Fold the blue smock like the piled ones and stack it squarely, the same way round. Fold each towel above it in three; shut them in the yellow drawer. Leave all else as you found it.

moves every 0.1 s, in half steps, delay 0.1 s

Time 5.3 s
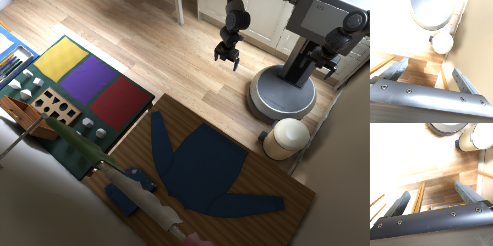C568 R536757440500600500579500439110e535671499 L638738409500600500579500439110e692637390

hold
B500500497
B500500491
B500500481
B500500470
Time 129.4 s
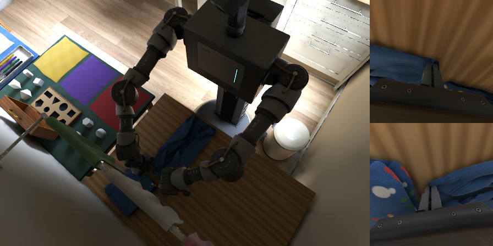C568 R434790302519598491561495579003e422698365 L459790285487598516439505421002e522695289

hold
hold
hold
R502488502498500502490 L500488498498500502490
R501476504496500503500 L500474498496498503500
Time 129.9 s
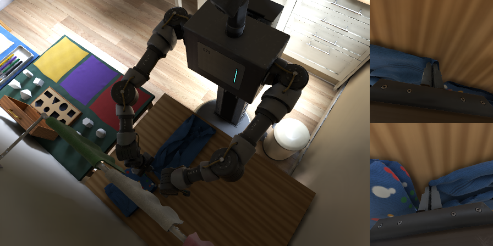C568 R434790302519598491561495579003e422698365 L459790285487598516439505421002e522695289

R501466504494500503500 L498466500495498505500
R505462507493502505500 L500462500493498505500
R505454505491502507500 L502456502491500507500
R503448504487502510500e465464526 L504448502487498510500
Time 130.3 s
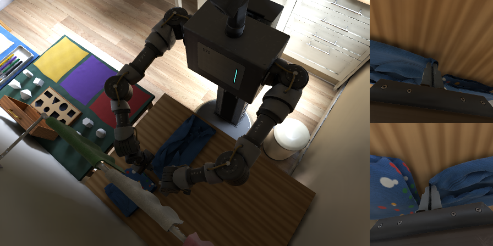C568 R435783303516598487561501579003e417694369 L459783285483598512439499420002e526691285

R503442504485502510500 L505442505484498512500
R505440507484502512500 L505440507484498512500
R505442507484502512500 L505442507484498512500
R503442504484502512500 L503442506484498512500
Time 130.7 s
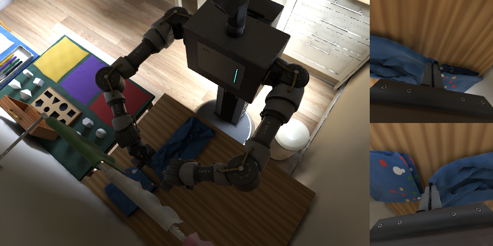C568 R436771305508597477562514577003e410687374 L460771286475597501441486420002e533683280

R503444504484502512500 L503442504484498512500e526458487
R503442504484502512500e484466516 L501444504484498512500
R503442504482502512500e486464516 L504444502484498512500
R502440502482502512500 L502440502484498514500
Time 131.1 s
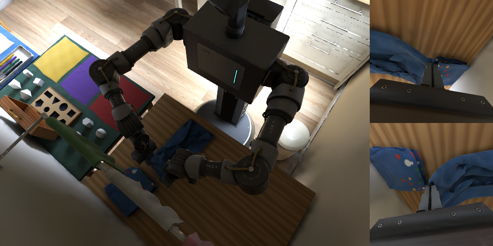C568 R436759305499594466561528574003e406681379 L460760286467594490444472422002e538675277

R503446504484502512500 L503444504484498514500
R502442502484502514500 L503442504482498514500
R502448502484502512500 L504448502485498510500
R504454502487502510500 L501454504487498510500
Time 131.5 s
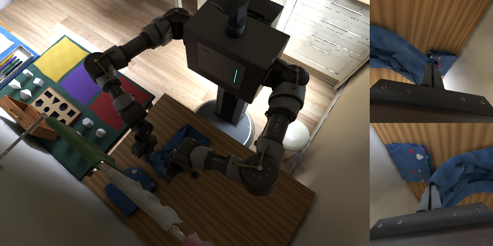C568 R437748306490589455559542569003e404674381 L461748287458588479448458425002e542668276

R501454504487502510500 L501456504487498510500
R501454504487500510500 L502456502487498510500
R504456502487502510500 L504454502487498508500
R504460502489502509500 L503456504489498509500
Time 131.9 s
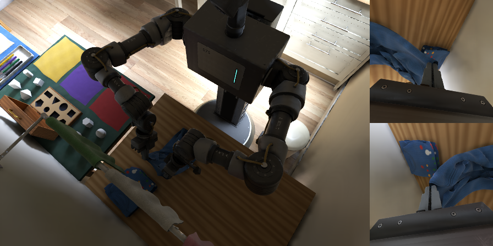C568 R437739307484583447556552564003e403669382 L461739288452583471453448429002e543663277

R502472502493502507500 L501472504493500507500
hold
L500500498498500500500
hold
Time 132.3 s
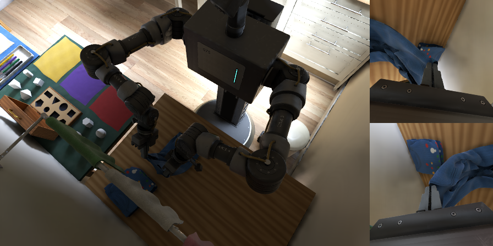C568 R437734307480580443555557561003e404665382 L462734288449580467455443431002e543659277

R500500500
R502500500498500500500
R502498500
hold
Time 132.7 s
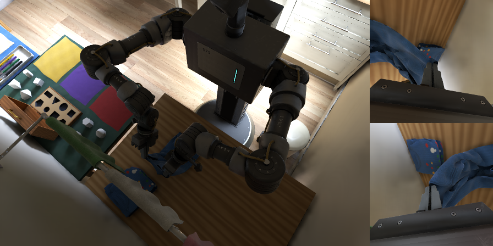C568 R437734307480580443555557561003e404665382 L462734288450580466455443431002e543659277

hold
hold
hold
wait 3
R509520505e500506498 L509520505
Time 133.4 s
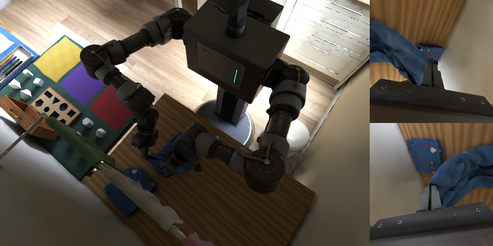C568 R437734307480580443555557561003e404665382 L462734288450580466455443431002e543659277

R519538508498498498500e501520494 L519538508502500502500
R525550509 L525550509
R525548511 L527548509502502502500e514530488
R529540524500498496500 L530540522504502502500
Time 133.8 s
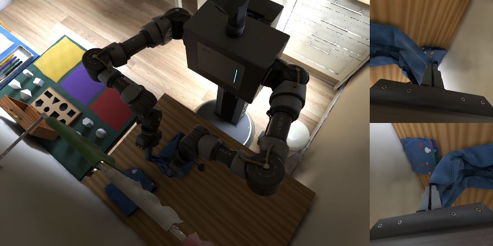C568 R440740308482579442555557561003e405668381 L465740289449580467455443431002e544663276

R533528538501498494500 L533526538506502501500
R536520547501498494500 L534520547506502501500
R536520549501498494500e505496495 L534520549506502501500
R533522544501498494500e509482491 L535524543506502501500
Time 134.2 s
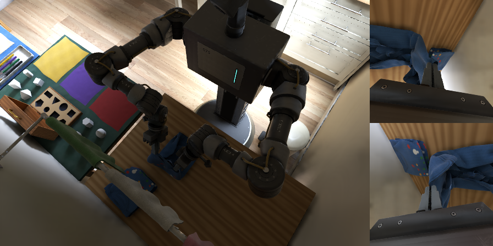C568 R448747316485580442556555562003e405673380 L472747297448580471455445430002e546667274

R532522538501498494500 L533524540
R532524538 L530524538504502500500
R531524540503500494500 L529524540504502499500
R529524540 L529524540506500499500
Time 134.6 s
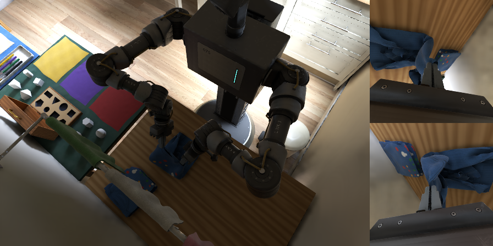C568 R454752324489581442557553563003e407672378 L478752305447581474454447428002e544670275

R530526538500498496500e516502482 L529526540
R528530536500498496500e519498480 L528530534504502500500
R524534531500498496500e516506486 L526534532504502500500
R523536529500498496500 L523536529506502501500
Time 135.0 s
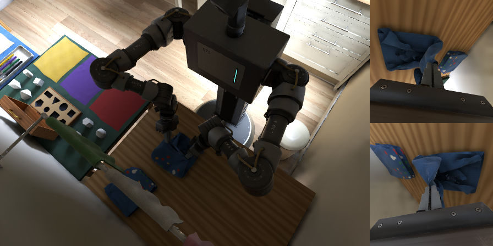C568 R460758332492582443559550563003e410673374 L484758313447582477454450427002e541674276

R523538529501498494500 L523538529e487532506
R522538531 L523540529504502500500e491534507
R523538529500500496500 L522538531504502500500e489536507
R521542527500498496500 L521542527504500500500e496552503
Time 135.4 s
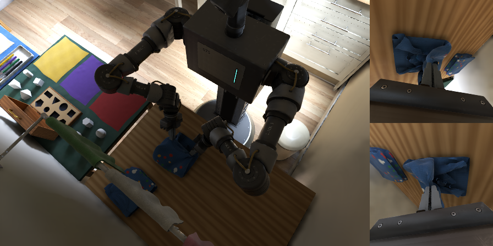C568 R464765337495582443559548564003e412679372 L488766319446582480453452426002e539681277

R519546523 L519546523504500500500e506558501
R515548522500500496500 L516548520
R515548522 L516548520504502500500
R512540516500500498500 L512540516
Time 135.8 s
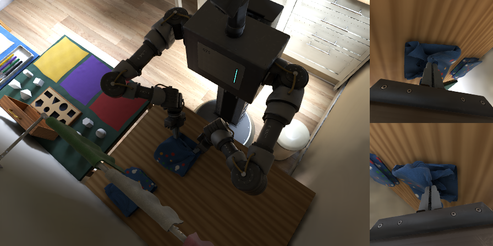C568 R468775342497582443561546565003e413690372 L492775323446582482453453425002e539692277

R509530509e491552521 L509530507
R505524505 L505524505500500500500
R501522506 L503522504
R500514504 L501514504
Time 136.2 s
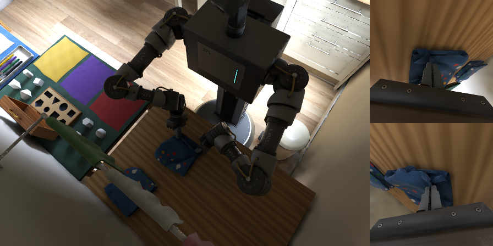C568 R469781344498582443561546565003e411700375 L494781325446582484453454425002e545702276

hold
hold
hold
hold
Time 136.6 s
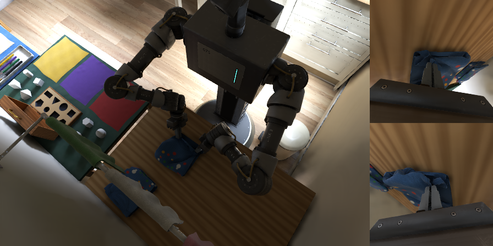C568 R469782344498582443561546565003e411703377 L494782325446582484453454425002e546704277

hold
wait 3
R509504507504498499500 L500504498
R516506514507498495500 L502506498
R520508519509498493500 L504508499
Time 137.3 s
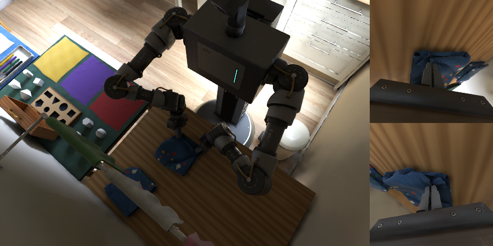C568 R469782344498582444561546565003e411703377 L494782325446582484453454425002e547705277

R518506518507498495500 L504506500
R510504513504498497500 L502504500
R505502507502500498500
hold
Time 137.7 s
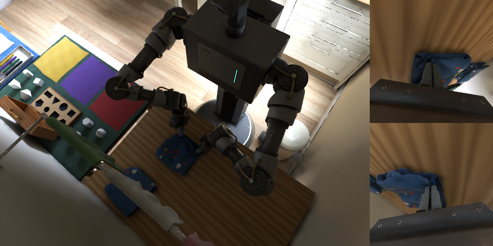C568 R473784348502585448561540568003e412704376 L495784325446582484453454425002e549707276

hold
hold
hold
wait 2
R500498500500500500521 L502500500500500500522
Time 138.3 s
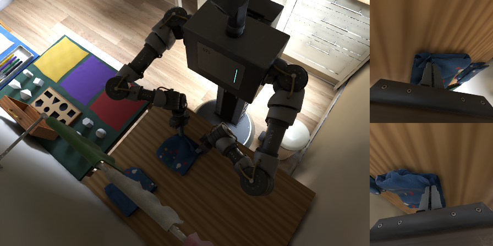C568 R473784348502585448561540568003e412704376 L495784325446582484453454425002e549707276

R502498502
R502498502 L502498502
R502498502 L501498504
R502496502 L501496504
